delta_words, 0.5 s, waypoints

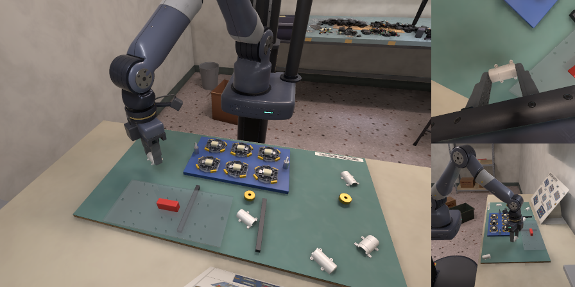R -179 409 457, -1 100 -1, 64 0 -77, 42. Base. Camera 476, -2 63 77, 100 3 0

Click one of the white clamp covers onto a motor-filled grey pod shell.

R right 122 up 1 away 1 ccw 30 close 10 B500500500
